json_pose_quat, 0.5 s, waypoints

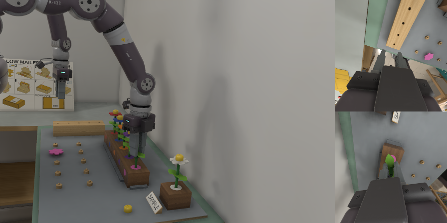R 537 -133 116, 0 0 -100, -90 -43 0, 18. L 322 374 181, -1 0 -100, 18 -98 0, 33. Base. Camera 268 -1025 491, 36 90 -25, 93 -35 10
{"right": {"position": [0.537, -0.133, 0.116], "rotation": [0.001, -0.845, 0.534, -0.001], "gripper": 0.018}, "left": {"position": [0.322, 0.374, 0.181], "rotation": [0.002, 0.996, 0.089, -0.003], "gripper": 0.033}, "base": [0.000, 0.000, 0.000]}

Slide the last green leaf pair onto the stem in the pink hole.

{"right": {"position": [0.537, -0.133, 0.107], "rotation": [0.002, -0.845, 0.534, -0.002], "gripper": 0.000}}
